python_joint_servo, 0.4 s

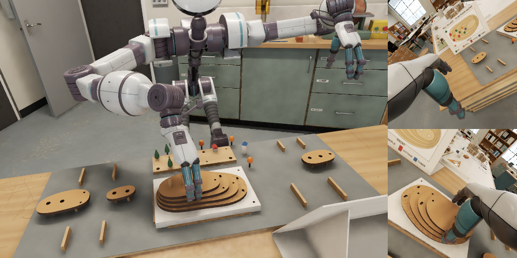R joints 119 42 -80 92 -120 68 -134, 904 -166 862, 0 1 -100, 99 12 0, 105, tips 21 -5 153, 30 120 155, 6 121 154. L joints 76 92 -17 122 84 -77 32, 605 474 1041, 0 0 -100, -100 0 0, 119, tips 21 14 152, 30 -130 154, 6 -130 154. Torso joints 281. Base. Camera 1500 -213 1393, -85 10 -51, 15 99 -6
right.servo_j([2.078, 0.741, -1.399, 1.599, -2.098, 1.181, -2.342])
right.gripper.move(0.105)
right.move_thumb(0.021, -0.005, 0.153)
right.move_index(0.030, 0.120, 0.155)
right.move_middle(0.006, 0.121, 0.154)
left.servo_j([1.328, 1.613, -0.302, 2.121, 1.472, -1.336, 0.552])
left.gripper.move(0.119)
left.move_thumb(0.021, 0.014, 0.152)
left.move_index(0.030, -0.130, 0.154)
left.move_middle(0.006, -0.130, 0.154)
torso.move(0.281)
base.move(0.000, 0.000, 0.000)

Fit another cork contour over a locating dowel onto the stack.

right.servo_j([2.107, 0.815, -1.372, 1.606, -2.031, 1.192, -2.424])
right.gripper.move(0.093)
right.move_thumb(0.022, 0.002, 0.154)
right.move_index(0.030, 0.115, 0.155)
right.move_middle(0.006, 0.116, 0.155)
left.servo_j([1.329, 1.609, -0.300, 2.122, 1.469, -1.340, 0.553])
